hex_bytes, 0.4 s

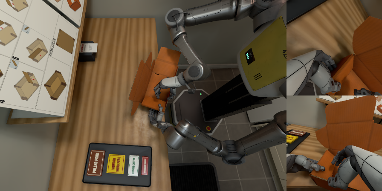R 134 696 246, -6 94 -35, -95 5 31, 43, tips 14 21 133, 25 78 135, 6 82 134, -11 80 131. L 97 758 198, 3 26 97, 54 -82 20, 47, tips 14 -20 134, 25 -83 135, 6 -84 136, -11 -83 131. Base. Camera 814, 3 94 34, 100 -3 0

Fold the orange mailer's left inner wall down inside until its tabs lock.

80189C7F881A7DB86ACC58078337FC8007E58028007F380080080080080080080080080080093180080080080080080080E80D7F5800800800800800800
